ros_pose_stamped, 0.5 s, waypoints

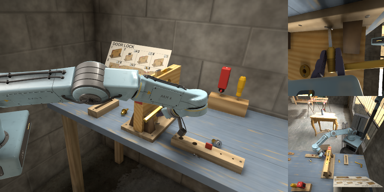R 689 -79 90, -23 76 -61, -88 -42 -20, 23. Base. Camera 353 -684 486, 36 83 -42, 92 -38 5
pose: {position: {x: 0.6887, y: -0.0795, z: 0.0899}, orientation: {x: -0.782, y: 0.439, z: 0.318, w: 0.309}}
gripper: {position: 0.0231}
base: {forward: 0.0000, left: 0.0000, turn_left: 0.000}

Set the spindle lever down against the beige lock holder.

pose: {position: {x: 0.6886, y: -0.0925, z: 0.0895}, orientation: {x: -0.782, y: 0.439, z: 0.318, w: 0.309}}
gripper: {position: 0.0000}
base: {forward: 0.0001, left: 0.0000, turn_left: 0.000}
